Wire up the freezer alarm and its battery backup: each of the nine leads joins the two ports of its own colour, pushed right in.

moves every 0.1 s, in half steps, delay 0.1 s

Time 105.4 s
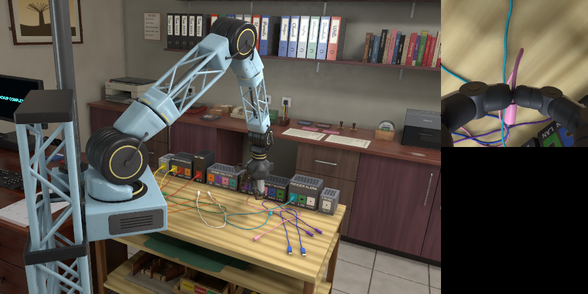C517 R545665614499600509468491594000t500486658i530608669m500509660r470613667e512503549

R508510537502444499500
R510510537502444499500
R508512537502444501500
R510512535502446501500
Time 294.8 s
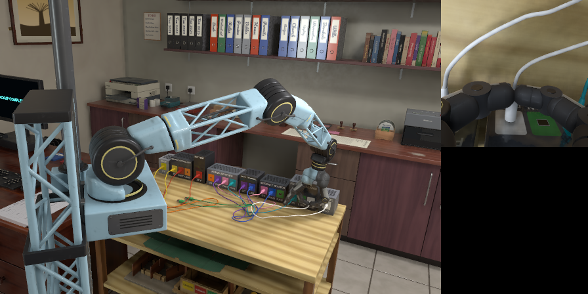C517 R603675615489599502407489534000t500488659i530595676m500509662r470596676e543549539

R509492547
R511492549
R511494547
R511494549
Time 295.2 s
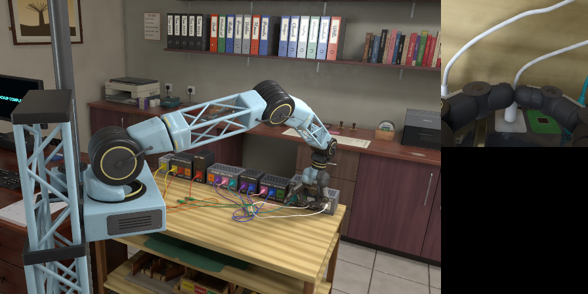C517 R603675615489599502407489535000t500488659i530595676m500509661r470595676e543550540

hold
hold
R506496536t500516488i500502499m500473481r500503499
R500498523t500507493i500514493m500486489r500511494
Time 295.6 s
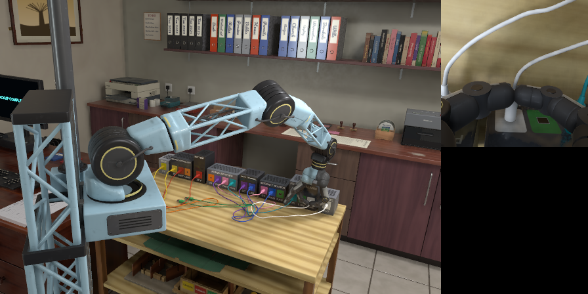C517 R603675615489599502407489535000t500488659i530595676m500509661r470595676e543550540

R498500515t500496498i500517491m500503497r500524485
R498500509t500492500i500520487m500509499r500519488
R499498504t500493500i500515489m500511500r500513491
R502494501t500493500i500513490m500508501r500514488
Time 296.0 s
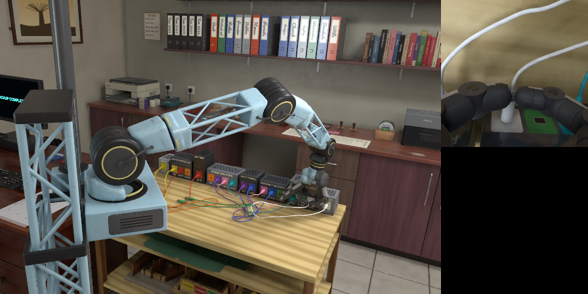C517 R602675616489599503407489534006t500484658i530614666m500513659r470615664e543548539

R504496501i500508493m500503500r500509492
R504498501t500496499r500506495
Rt500499500r500501500
Rt500501500
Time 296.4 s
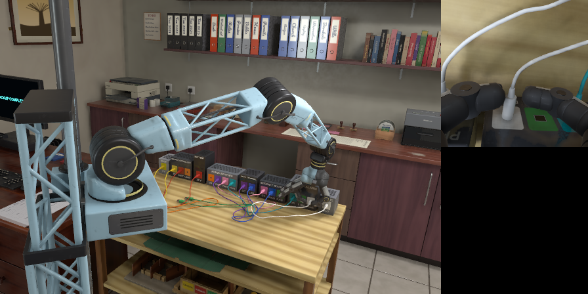C517 R603674616489599503406489534017t500478657i530624657m500518660r470626656e543547539

hold
R498500501t500502500
R497500503
R495500505
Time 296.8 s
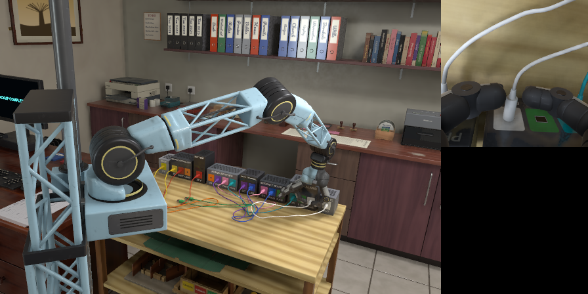C517 R603674615489599503406489534015t500480658i530624657m500518660r470625657e543547539

R495500504
hold
hold
hold
R499492502
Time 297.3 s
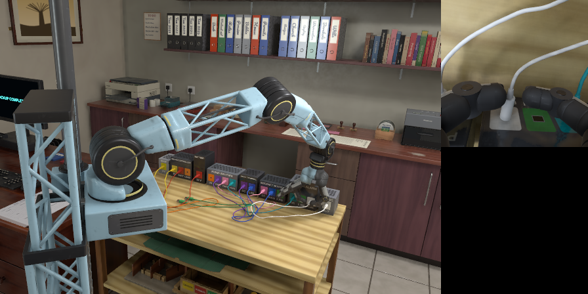C517 R602674616489599503406489534015t500480658i530624657m500518660r470625657e543547539

R497484503t500498500m500502500
R494470500t500497500m500503500
R488460495500498500500
R473450493500492500500t500499500
